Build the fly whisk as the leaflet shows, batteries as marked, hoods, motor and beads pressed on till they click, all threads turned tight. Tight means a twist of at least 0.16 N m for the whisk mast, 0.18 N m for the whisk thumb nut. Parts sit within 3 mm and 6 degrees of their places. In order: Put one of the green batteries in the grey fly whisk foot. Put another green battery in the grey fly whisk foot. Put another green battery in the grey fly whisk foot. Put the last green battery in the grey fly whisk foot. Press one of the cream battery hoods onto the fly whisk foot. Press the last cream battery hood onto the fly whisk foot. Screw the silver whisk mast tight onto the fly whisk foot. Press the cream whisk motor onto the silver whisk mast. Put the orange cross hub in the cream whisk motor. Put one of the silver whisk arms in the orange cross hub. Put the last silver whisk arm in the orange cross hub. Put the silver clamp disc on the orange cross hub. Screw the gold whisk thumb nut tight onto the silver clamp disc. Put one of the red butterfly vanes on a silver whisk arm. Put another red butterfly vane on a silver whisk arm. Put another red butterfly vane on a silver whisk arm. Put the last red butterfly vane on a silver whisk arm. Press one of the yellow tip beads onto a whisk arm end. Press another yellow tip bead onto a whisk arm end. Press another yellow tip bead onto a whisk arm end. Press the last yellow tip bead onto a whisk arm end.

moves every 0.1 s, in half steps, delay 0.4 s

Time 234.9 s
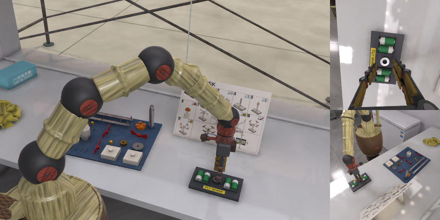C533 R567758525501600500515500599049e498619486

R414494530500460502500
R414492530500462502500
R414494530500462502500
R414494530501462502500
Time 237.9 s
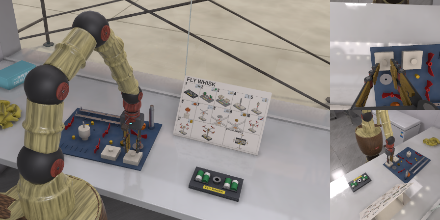C533 R477759560500600500403500526035e451602506

R500522492
R500522492
R501512496
R499506498
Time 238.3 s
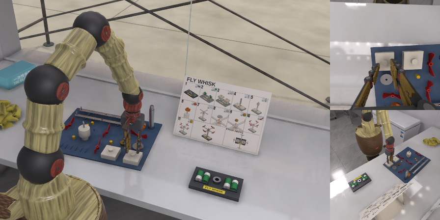C533 R478759560500600500403500526035e451602506

R499502498
R500500498
R500498498502498500475
hold
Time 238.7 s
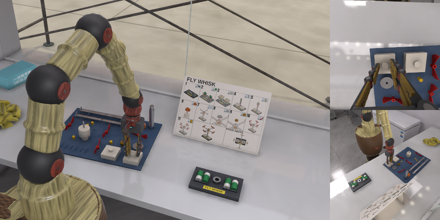C533 R478764559500600500403500526035e452605508

R500498498500500500500
hold
hold
hold
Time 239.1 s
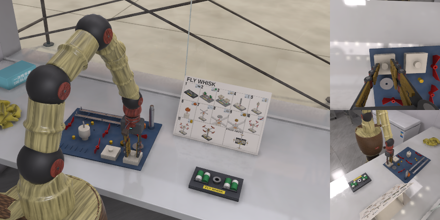C533 R477764559500600500403500526035e452605508

hold
hold
hold
hold
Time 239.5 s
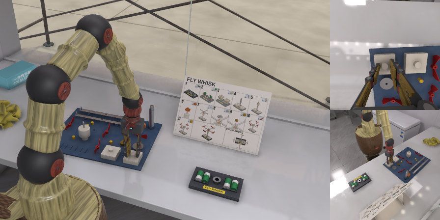C533 R477764559500600500403500526028e452605508

hold
hold
R515480491
R532464485
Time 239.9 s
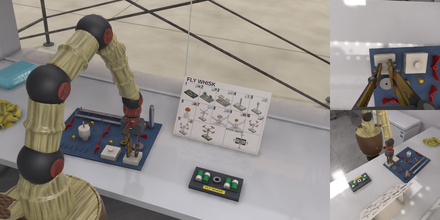C533 R477764559500600500403500526020e452605508

R562462474500502500500
R583472463500504500500
R596482460500504500500
R599486458
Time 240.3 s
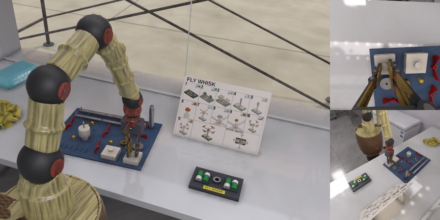C533 R478763558500600500403500526020e452604508

R598488460499502498500
R598486460499504498500
R598486460499504498500
R596488460499504498500
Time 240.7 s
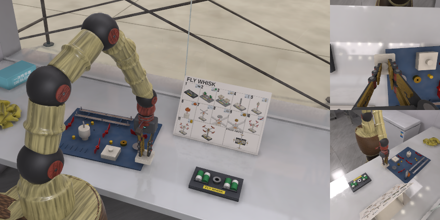C533 R494757552499600501404499528020e460602501

R596488460
R596486460499502498500
R598486462500504498500
R594488461
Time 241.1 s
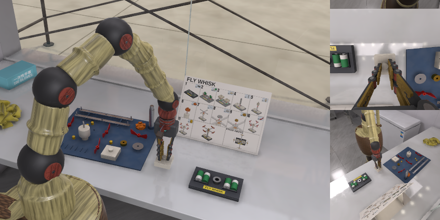C533 R515755544499600500404499530020e470603496

R587492464499504498500
R576498467
R553504478
R530506489
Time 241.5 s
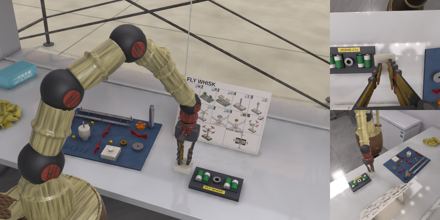C533 R536754536499600500405499532020e480606491

R510506494
R500504498
Re517504508
R498498500
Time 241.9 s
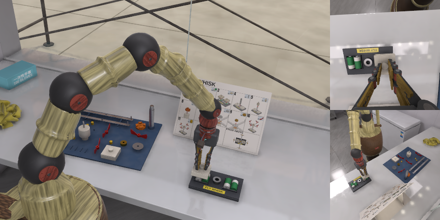C533 R552754529499600500406499534020e488610488

hold
hold
hold
hold
